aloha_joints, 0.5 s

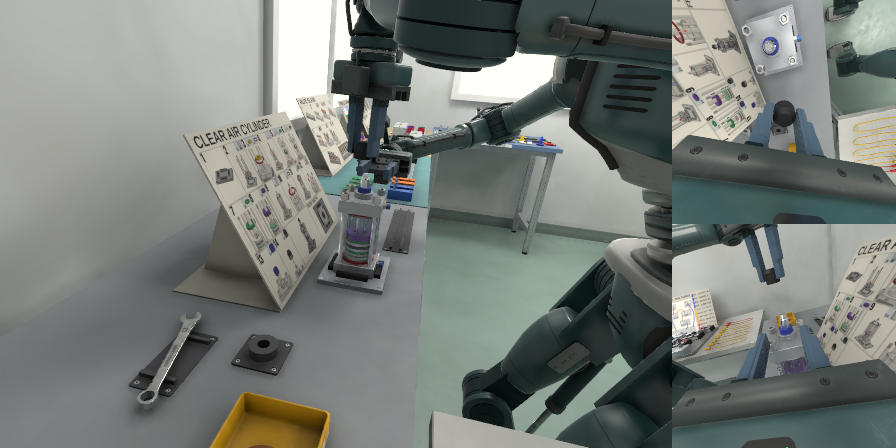R joints 33 57 -55 96 -20 52 -105, 440 -132 967, 12 99 -1, 99 -12 0, 40. L joints 91 15 -81 91 90 -100 136, 448 10 1038, 1 1 -100, -87 50 0, 27. Torso joints 413. Base. Camera 376 608 1143, 16 -92 -37, -98 -20 7
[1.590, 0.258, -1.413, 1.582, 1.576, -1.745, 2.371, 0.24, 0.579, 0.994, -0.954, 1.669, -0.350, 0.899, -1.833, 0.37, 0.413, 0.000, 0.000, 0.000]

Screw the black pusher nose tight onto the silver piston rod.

[1.603, 0.037, -1.433, 1.388, 1.563, -1.717, 2.793, 0.00, 0.575, 0.990, -0.955, 1.663, -0.350, 0.903, -1.840, 0.37, 0.416, 0.000, 0.000, 0.000]
